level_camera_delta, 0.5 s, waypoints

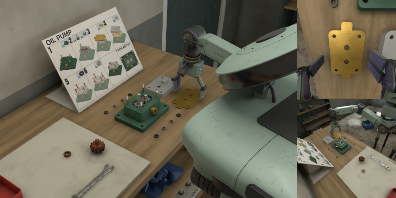R 170 814 1216, 0 100 0, -81 0 58, 104. Base. Camera 848, 1 57 82, 100 -1 0

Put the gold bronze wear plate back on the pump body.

R500525501500501500500 B500500500
